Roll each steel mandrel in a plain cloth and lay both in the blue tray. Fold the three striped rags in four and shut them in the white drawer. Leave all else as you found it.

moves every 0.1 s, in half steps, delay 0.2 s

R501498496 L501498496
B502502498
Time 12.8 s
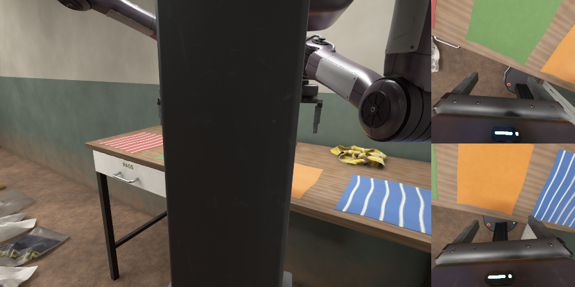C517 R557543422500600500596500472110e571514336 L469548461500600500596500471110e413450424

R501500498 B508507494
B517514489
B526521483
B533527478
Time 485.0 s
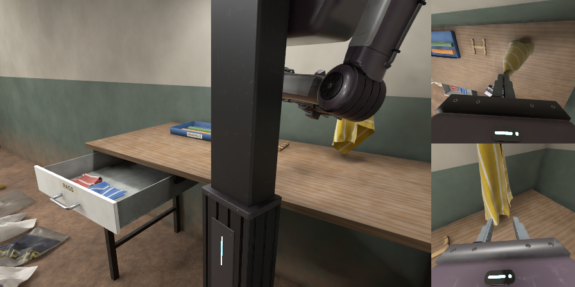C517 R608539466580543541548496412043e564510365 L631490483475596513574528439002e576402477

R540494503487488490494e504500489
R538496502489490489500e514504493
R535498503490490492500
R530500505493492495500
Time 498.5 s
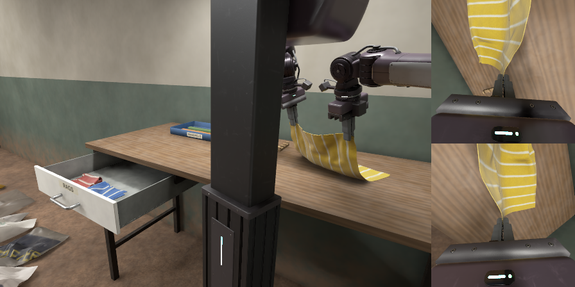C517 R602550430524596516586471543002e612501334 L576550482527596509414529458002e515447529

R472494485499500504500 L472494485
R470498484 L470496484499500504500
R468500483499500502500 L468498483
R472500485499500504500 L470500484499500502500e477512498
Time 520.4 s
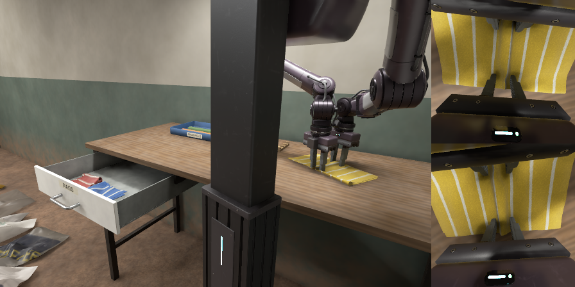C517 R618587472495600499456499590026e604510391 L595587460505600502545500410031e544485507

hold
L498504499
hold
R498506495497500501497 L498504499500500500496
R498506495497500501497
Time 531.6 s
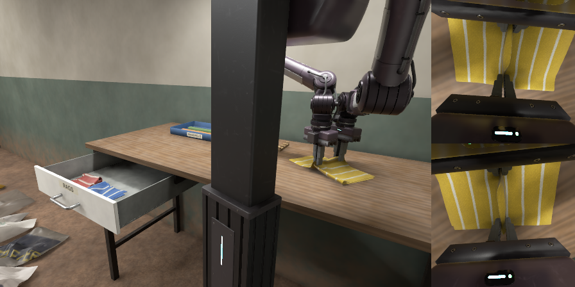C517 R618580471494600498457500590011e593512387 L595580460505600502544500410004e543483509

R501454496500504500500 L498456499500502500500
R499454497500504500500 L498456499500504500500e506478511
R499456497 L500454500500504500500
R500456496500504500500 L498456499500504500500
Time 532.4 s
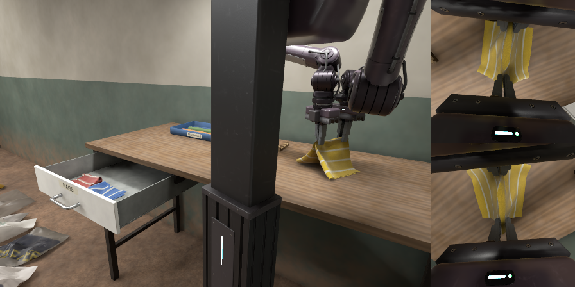C517 R618561470494600498462500592011e589512387 L594561461506600502538499408003e545473514

R505482487500520500500 L503484503500520500500e511466511
R504488484500526500500 L506488507500526500500e507472509
R507490483500526500500 L506490507500528500500
R507492483500526500500 L505490509500526500500
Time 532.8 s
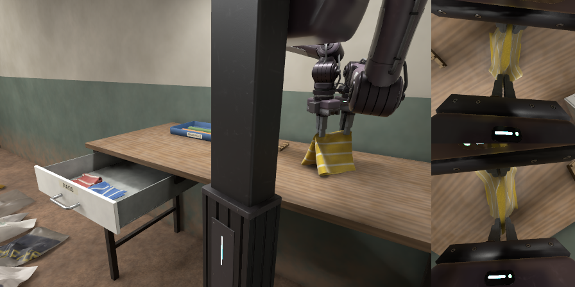C517 R619556468494600498474500597011e589513385 L595556462506600501526500403003e548466517

R506490485500526500500 L503490508500526500500
R504492484500528500500 L505492509501526498500
R504492484500528500500 L505492509501528498500
R507492483499526502500 L504492506500528500500
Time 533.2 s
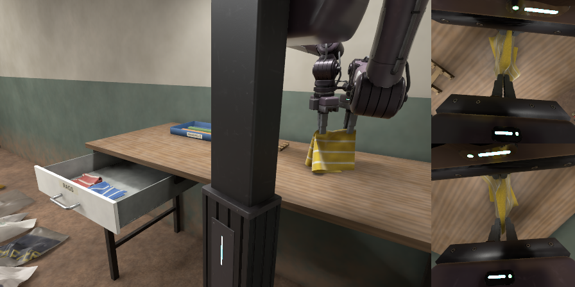C517 R621554465494600500494500600011e588513383 L597554464506600500506499400003e547463518

R507490483499526502500 L504490506500526500500
R506490485500526500500 L506490507501526498500
R506492485500526500500 L506492507501528498500
R504492484500526500500 L506492507500528500500
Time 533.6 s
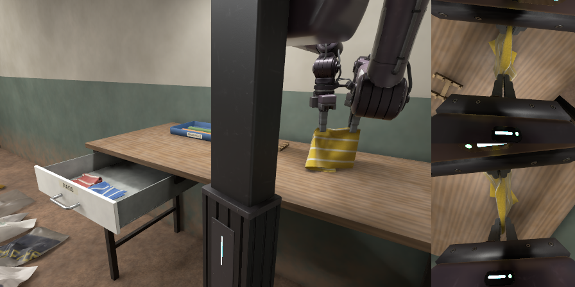C517 R622552462493600501515501599011e588514380 L598552466507600499485500401003e546461519

R500494483500528500500 L506494507500526500500
R497496486500528500500 L507496505500526500500e506484502
R494498487500528500500 L507498503500528500500
R493498486500528500500 L511498500501530498500
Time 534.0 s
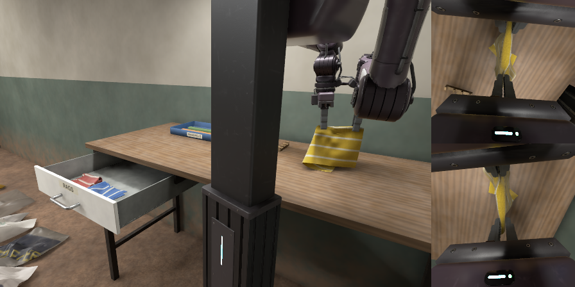C517 R623551459493600502536501593011e588514377 L599551468507600497465500406003e546458520

R491500486500528500500 L511500500500530500500
R490500487500530500500 L511500500500528500500
R490500487500530500500 L511498500500528500500
R490500487500528500500 L510498502501530498500
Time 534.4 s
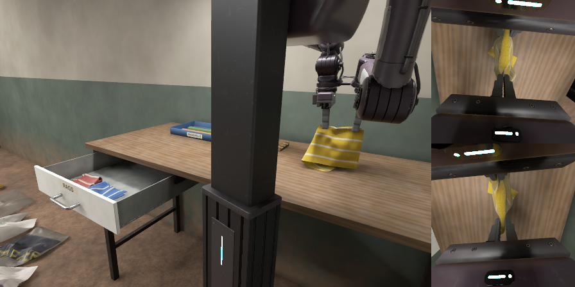C517 R621551457494600504555501584011e587514374 L602551469506600496445500417003e548457519

R490500487500528500500 L510500502500530500500
R490500487500528500500 L508500501500528500500
R489500485500528500500 L509500499500528500500
R489500485500530500500 L509500499500530500500
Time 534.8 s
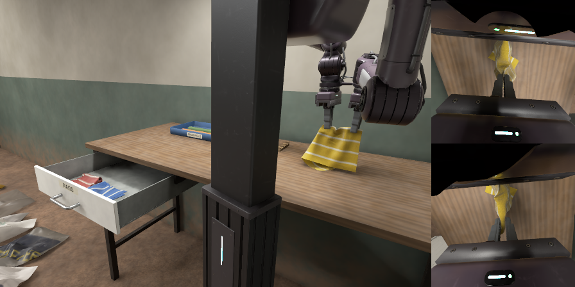C517 R620551454494600505572501569011e588514370 L604551470505600494427500431003e550455519

R491500486500530500500 L510500502501530498500
R490500487500528500500 L510500502501528498500
R490500487500528500500 L511498500500528500500
R490500487500528500500 L510498502500530500500
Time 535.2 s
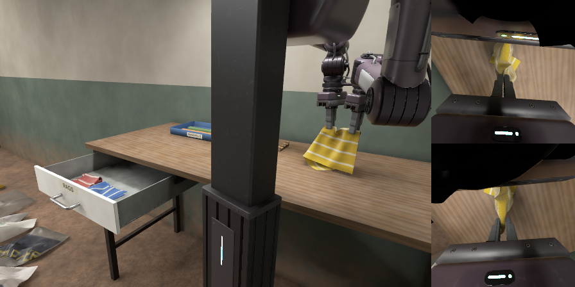C517 R618551451496600506586501551011e588514365 L607552470504600493414500449003e552454518

R490500487500528500500 L508500501500530500500
R491500486500530500500 L508500501502528501500
R491500486500530500500 L508500501502528501500
R490500487500528500500 L510500502500528500500
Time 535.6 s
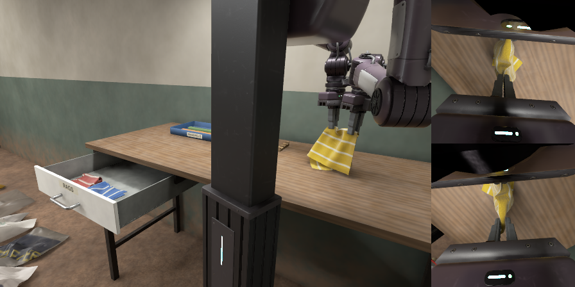C517 R616552449497600507595501531011e589514361 L609552471502600493405500469003e555452517

R490500487500526500500 L508500501500528500500
R491500490500524500500 L506500500501526498500
R493500491500520500500 L506500500501520498500
R494498493500514500495 L504498500500512500500
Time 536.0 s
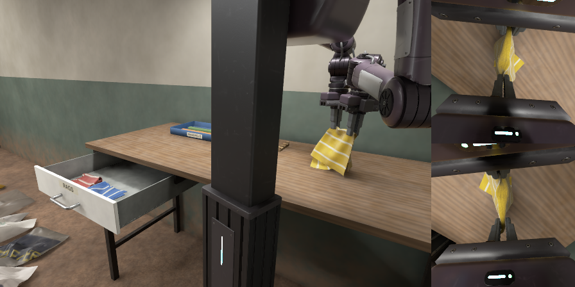C517 R614552446499600507599501510011e591513358 L611552471501600493400500490003e557451515

L500498500500506500500
L498498499
hold
hold
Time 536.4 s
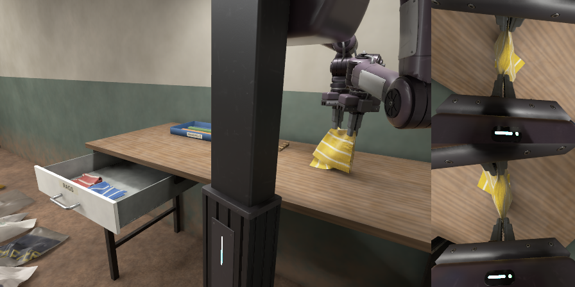C517 R613552445499600507600501502004e592513357 L612552471500600493400500499003e558451515

hold
hold
hold
hold
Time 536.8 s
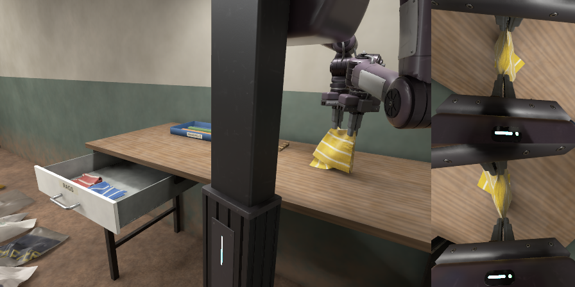C517 R613552445499600507600501502003e592513357 L612552471500600493400500499003e558451515

hold
hold
hold
hold
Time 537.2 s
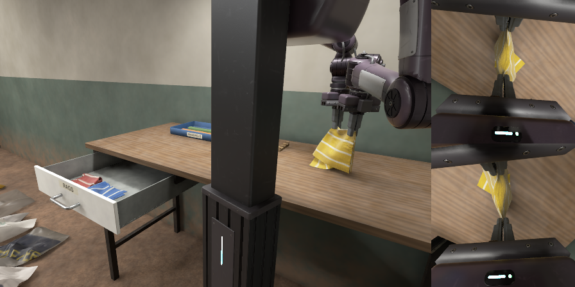C517 R613552445499600507600501502003e592513357 L612552471500600493400500499003e558451515

hold
hold
hold
hold
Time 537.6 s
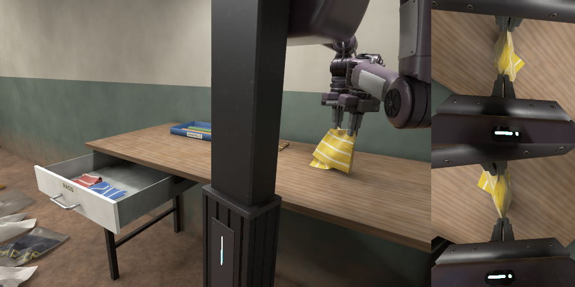C517 R613552445499600507600501502003e592513357 L612552471500600493400500499003e558451515

hold
hold
hold
hold
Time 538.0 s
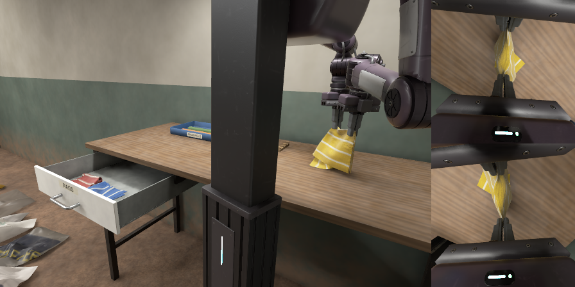C517 R613552445499600507600501502003e592513357 L612552471500600493400500499003e558451515

hold
R499500497501500498510
R499500497501500498506
hold
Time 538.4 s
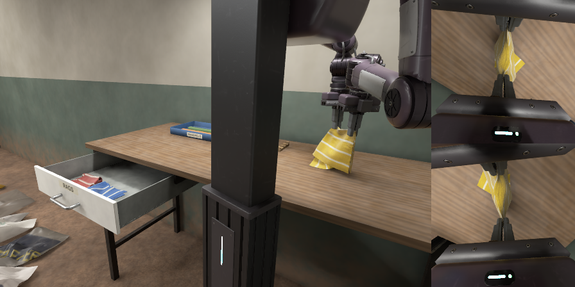C517 R613552445499600507600501502003e592513357 L612552471500600493400500499003e558451515

hold
hold
hold
R498498499500500500508
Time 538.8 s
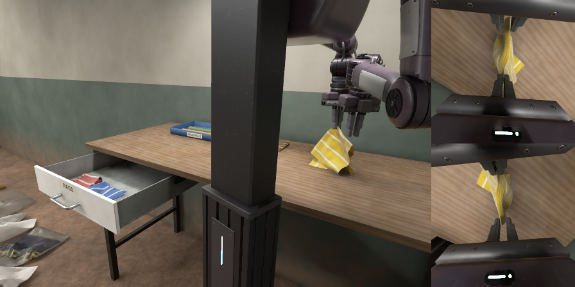C517 R613552445500600507600500502012e592513356 L612552471500600493400500499003e558451515

hold
hold
hold
R498500499500500500508
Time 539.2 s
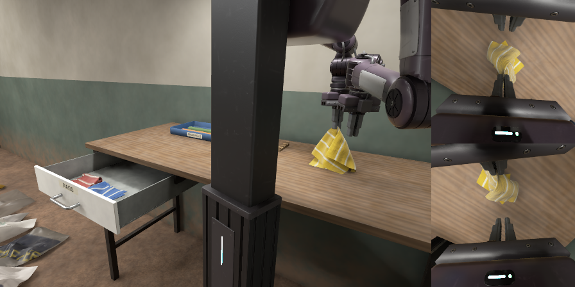C517 R613552445500600507600500502015e592513357 L612552471500600493400500499003e558451515

hold
hold
R497498497 L500496500
R498498495500500500504 L502494501
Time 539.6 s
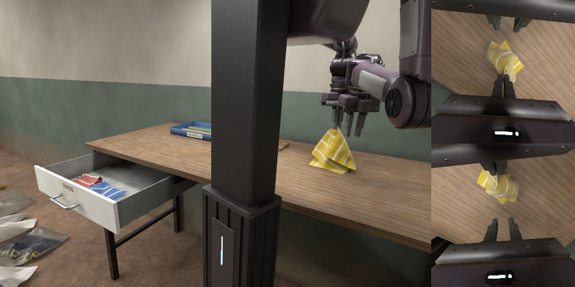C517 R613552445500600507600500502023e592513357 L612552471500600493400500499003e558451515

R498500493 L503490503
R498500493 L506484507
R499500491 L510480508
R500498489503502499503 L511476511
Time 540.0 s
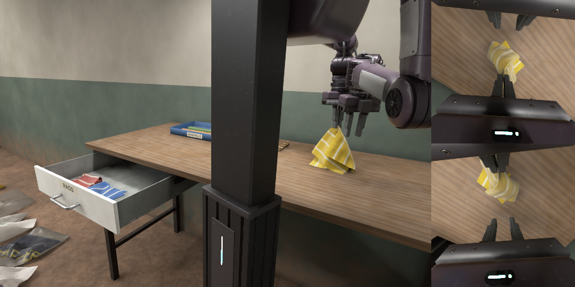C517 R613552445499600507600500502027e592513356 L613551472500600493400500499003e558450515

R499498491509504499500 L513472511
R498500493513504499500 L516468513
R499500497517504496500 L518464516
R501500498519506495503 L519462518
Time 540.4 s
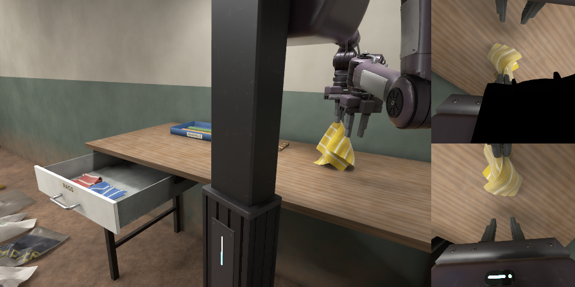C517 R614552443500599511600500500030e587512352 L616545475500600493400500499003e558446515

R501500498520506497500 L521462519
R501500498520506497500 L519464516
R501498498521506495500 L521462519e511468494
R503498499519506495500 L519464518e512460492
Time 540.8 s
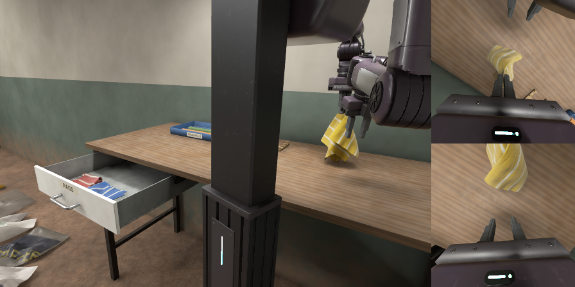C517 R614552443503597526600498496033e572510349 L621537479500600493400500499003e559442515

R501500496512504496500 L511476511e510470491
Re490494494 Le504490495
hold
Re521506485 L501500498
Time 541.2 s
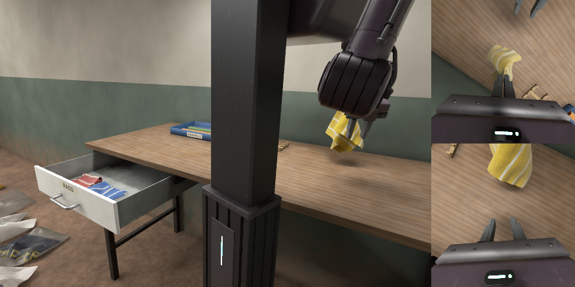C517 R614552442506593537600497492033e557505350 L624531482500600493400500499003e561436514

R500496500
Re516504491
R496498500
R496500499503502499503e505500498 L500494500
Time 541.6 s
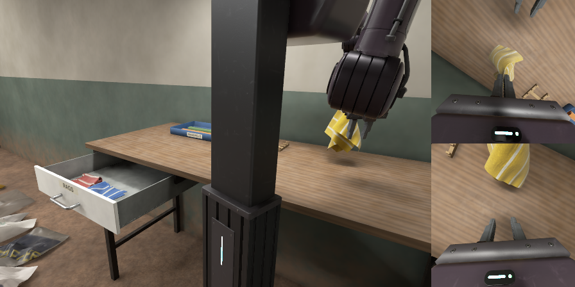C517 R615552442506593536600496492033e561506347 L625531482500600493400500499003e561436514

R498498499511504500500e478490502 L510480508
R502498501518504498500 L516468515501498498500
R502500505523506496500e443478514 L516462513501494496500
R504500512526508495503 L513462511502490494500e499472497
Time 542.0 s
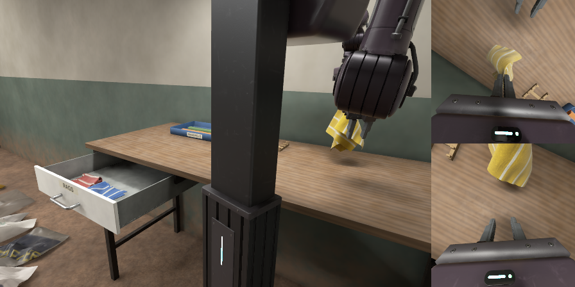C517 R615552442508591541599496490033e557504346 L626529484501600493400500498003e561434513

R505500519526508495500 L507464509505486493500e494464500
R508502524527508496500e488494504 L506466507506482490500
R509500527528508494500e506500490 L507466505506480490500
R509500525528508494500e503498493 L507464505506480490500
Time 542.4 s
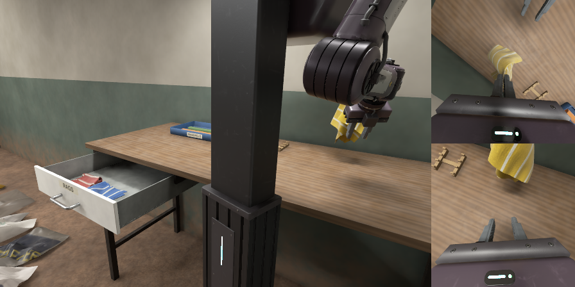C517 R616553446513581557599496484036e549500348 L629521486506600496401505490003e559428514

R509500525529510497500 L506464502506480490500
R509500527529510497500 L505466504506480490500
R509498527528508494500 L504464506506480490500
R509498525528508494500 L504464506506480490500
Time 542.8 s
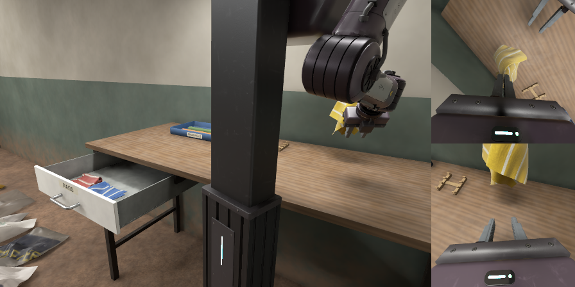C517 R619553452520567572597497476036e548499347 L631514487514599502404514475003e556425515

R508498523527508496500 L505468504506482490500e493472497
R507498520523506496500e513508499 L505472504504484491500e494466493
R506498513517506496500e521510491 L504478501503488493500e498478495
R503498508510504497500e516508491 L502486501502492494500
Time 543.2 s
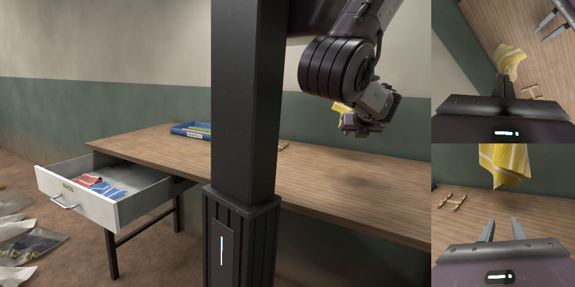C517 R621553457526552582595499470036e548500349 L632507489520598508410522463003e555421515

hold
R498500499503500499500
hold
R499498497500500500500
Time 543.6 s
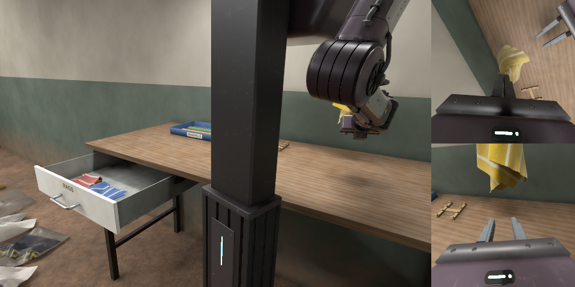C517 R622553460529544585595499468036e551501347 L633504489523597511413526458003e554418515

hold
hold
hold
hold
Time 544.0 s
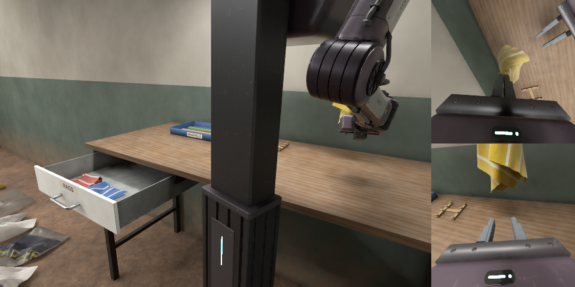C517 R622553460529544585595500468036e551501347 L633504489523597511413526458003e554418515

R498500499
hold
hold
hold
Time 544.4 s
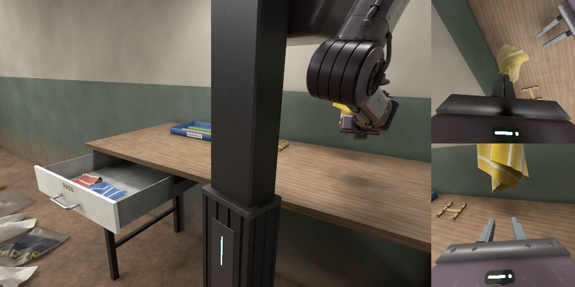C517 R622553459529544585595500468036e551501347 L633504489523597511413526458003e554418515

hold
hold
hold
hold
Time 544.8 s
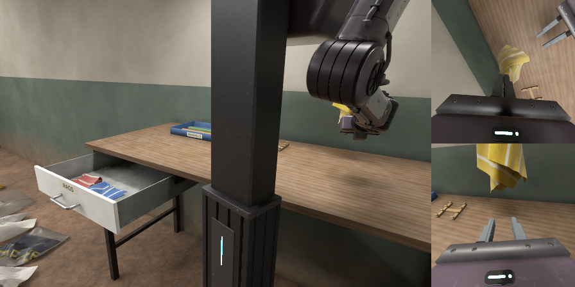C517 R622553460529544585595500468036e551501347 L633504489523597511413526458003e554418515

hold
hold
hold
hold
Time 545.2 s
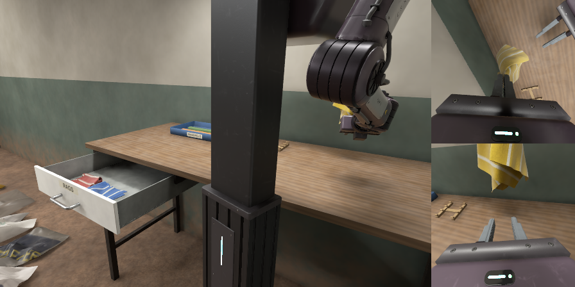C517 R622553460529544585595500468036e551501347 L633504489523597511413526458003e554418515

hold
R499492497
R497484497
R495474496
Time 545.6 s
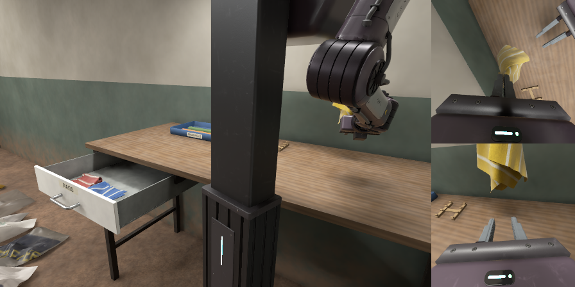C517 R622553460529544585595500468036e551501347 L633504489523597511413526458003e554418515

R495466496
R495460496
R496456494
R496454494
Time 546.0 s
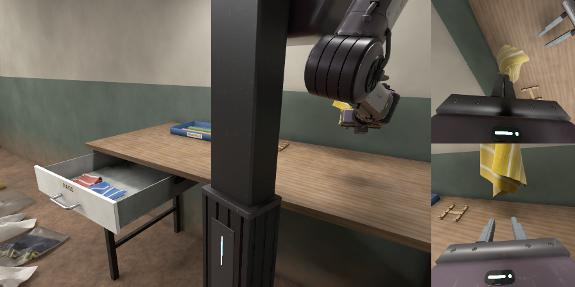C517 R621546459529544585595500468036e549499345 L633504489523597511413526458003e554418515

R496456494
R496458494
R495462496
R497472497
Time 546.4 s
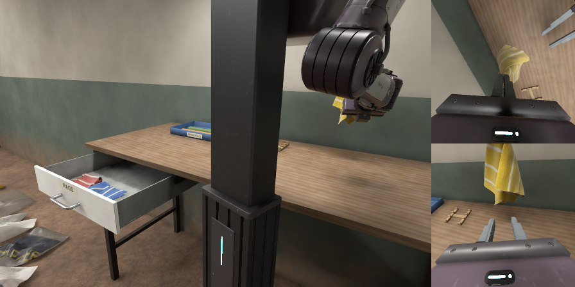C517 R621536458529544585595500468036e547497343 L633504489523597511413526458003e554418515

R499480497
hold
hold
hold
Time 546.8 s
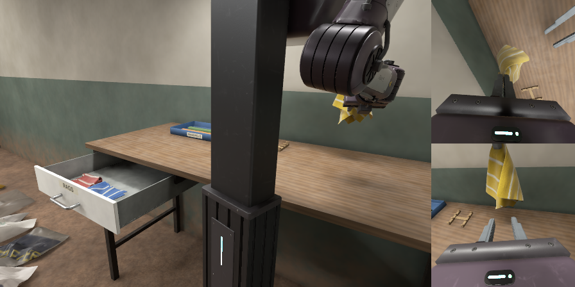C517 R621532457529544585595500468036e547496343 L633504489523597511413526458003e554418515

R497498501503500499500 L497496497
R497498503507498498497 L497492497
R497500507512498498500 L498486499
R500500511515498495500e505508509 L498484499
R499500513519496495500 L498480499
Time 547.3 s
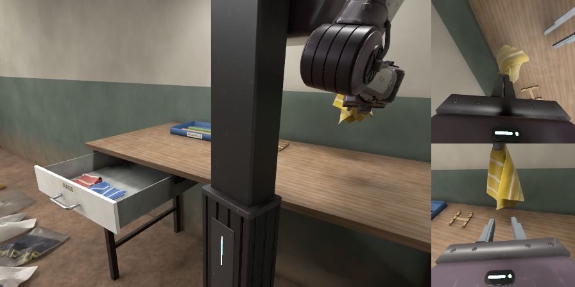C517 R620532458529540587595500468036e548497342 L633503489523597511413526458003e554418515

R499500514524496494500 L498476499e499476491
R500500517526496493500 L498472499
R500498517529496492500 L499472497
R498500516528496494500 L499472497
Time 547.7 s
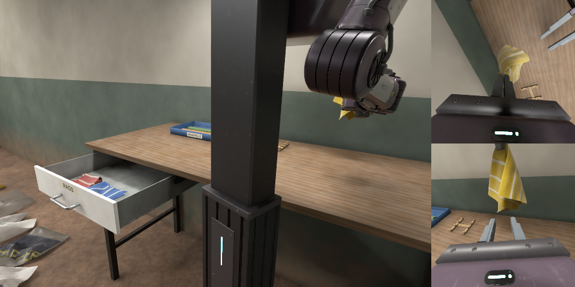C517 R620532462528525593596501471033e550499344 L633499489523597511413526458003e553413514

R498500516526494493500 L498472499e497478490
R498500516527494491500 L498472499e496470488
R498500516526496493500 L497472497e498474488
R498498516528496494500 L497472497e498476488
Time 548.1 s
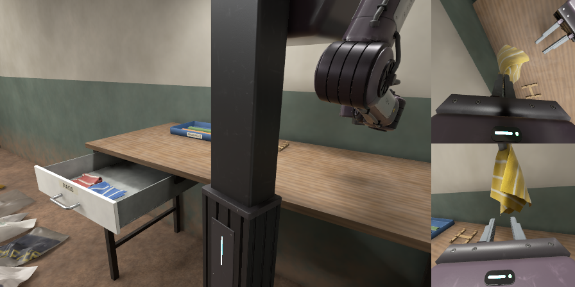C517 R621532466525504597597501475033e556503346 L633493489523597511413526458003e552409512

R498498516529496492497 L498472499e495478490
R496500516526494493500 L498472499e497482490
R499500514526494493500 L498472499
R499500514526496493500 L498472499
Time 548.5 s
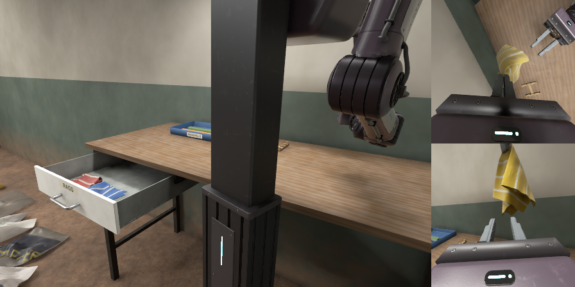C517 R620532470522482596598501478033e564508351 L633487489523597511413526458003e550404510

R497500514524496492500 L497474497
R496500509522496494500 L497478497
R497500507517496496500 L498482499e500484489
R498498506512498498500 L498486499e500480485
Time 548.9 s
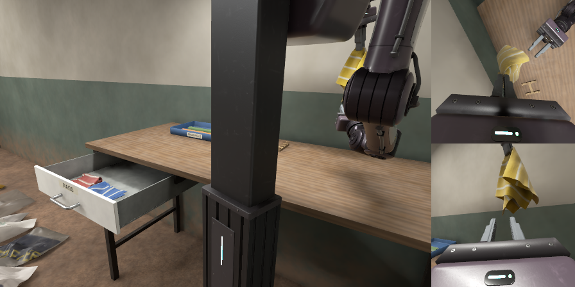C517 R620532473517462591598500482030e574512356 L633481489523597511413526458003e549402510

R499498502507500498500 L497490497e500486489
R498500499504500500500 Le502494494
hold
hold
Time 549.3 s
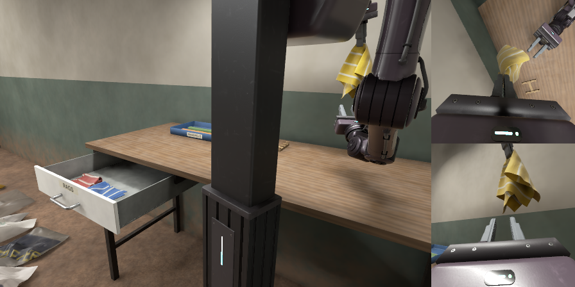C517 R620533474515455588599500483030e578513359 L633479489523597511413526458003e548398508

hold
hold
hold
hold
